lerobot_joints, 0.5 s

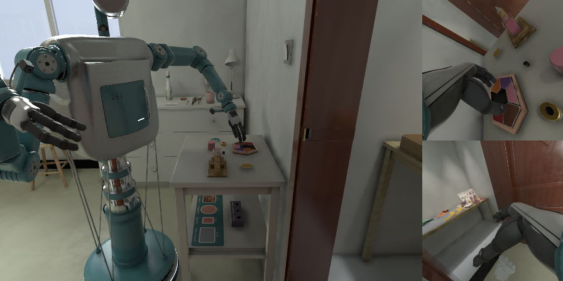R joints 8 23 44 137 58 -87 54, 423 -366 330, 54 66 -53, 80 -60 6, 96, tips 15 -12 123, 21 106 124, 4 106 125. L joints 46 92 -84 107 98 -6 -44, 384 445 63, 21 14 -97, -76 64 -7, 57, tips 15 -11 125, 24 -83 126, 6 -83 125. Torso joints 332. Base. Camera 917 -629 485, -51 79 -34, 84 54 -2
{"right_j1.pos": 8.0, "right_j2.pos": 22.8, "right_j3.pos": 43.9, "right_j4.pos": 137.4, "right_j5.pos": 57.8, "right_j6.pos": -86.7, "right_j7.pos": 53.6, "right_grip.pos": 100, "right_thumb_x.pos": 15.0, "right_thumb_y.pos": -12.0, "right_thumb_z.pos": 123.1, "right_index_x.pos": 21.2, "right_index_y.pos": 105.6, "right_index_z.pos": 124.3, "right_middle_x.pos": 4.0, "right_middle_y.pos": 106.3, "right_middle_z.pos": 125.3, "left_j1.pos": 46.3, "left_j2.pos": 91.8, "left_j3.pos": -83.8, "left_j4.pos": 107.2, "left_j5.pos": 97.7, "left_j6.pos": -5.5, "left_j7.pos": -44.4, "left_grip.pos": 60, "left_thumb_x.pos": 15.4, "left_thumb_y.pos": -10.6, "left_thumb_z.pos": 124.6, "left_index_x.pos": 24.1, "left_index_y.pos": -83.0, "left_index_z.pos": 125.8, "left_middle_x.pos": 6.4, "left_middle_y.pos": -83.0, "left_middle_z.pos": 125.5, "t1.pos": 331.5, "forward.pos": 0.0, "left.pos": 0.0, "turn_left.pos": 0.0}

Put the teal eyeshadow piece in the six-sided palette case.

{"right_j1.pos": 8.0, "right_j2.pos": 22.8, "right_j3.pos": 43.9, "right_j4.pos": 137.4, "right_j5.pos": 57.8, "right_j6.pos": -86.7, "right_j7.pos": 53.6, "right_grip.pos": 100, "right_thumb_x.pos": 15.0, "right_thumb_y.pos": -12.0, "right_thumb_z.pos": 123.1, "right_index_x.pos": 21.2, "right_index_y.pos": 105.6, "right_index_z.pos": 124.3, "right_middle_x.pos": 4.0, "right_middle_y.pos": 106.3, "right_middle_z.pos": 125.3, "left_j1.pos": 58.5, "left_j2.pos": 99.9, "left_j3.pos": -97.5, "left_j4.pos": 109.5, "left_j5.pos": 133.1, "left_j6.pos": -18.1, "left_j7.pos": -99.2, "left_grip.pos": 60, "left_thumb_x.pos": 15.6, "left_thumb_y.pos": -10.9, "left_thumb_z.pos": 124.6, "left_index_x.pos": 24.1, "left_index_y.pos": -83.3, "left_index_z.pos": 125.8, "left_middle_x.pos": 6.3, "left_middle_y.pos": -83.2, "left_middle_z.pos": 125.5, "t1.pos": 331.5, "forward.pos": 0.0, "left.pos": 0.0, "turn_left.pos": 0.0}
